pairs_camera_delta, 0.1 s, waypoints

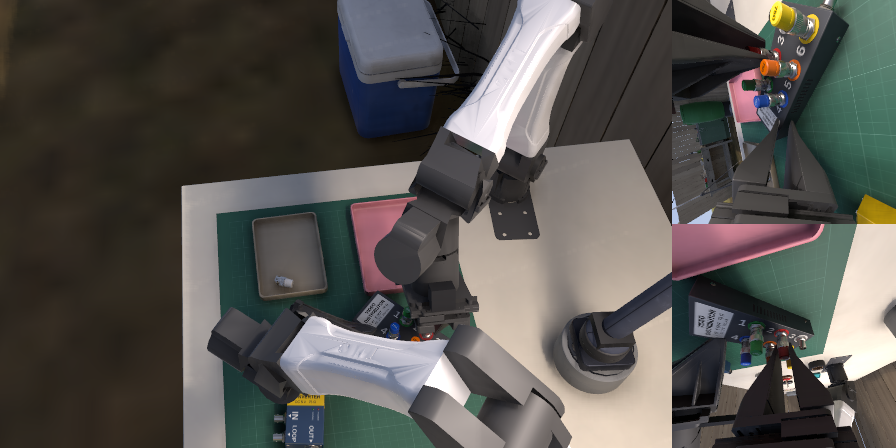R 123 137 923, 7 90 43, 99 -10 4, 13. L 44 152 943, 36 -21 91, -29 90 32, 15. Camera 1719, 0 -56 -83

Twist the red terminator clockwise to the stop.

R: position x=-1 y=+0 z=+0 rotation rx=+0.3 ry=+15.1 rz=+22.5 grip=-2 | L: position x=+0 y=+0 z=+0 rotation rx=+0.0 ry=-0.1 rz=+0.1 grip=-1
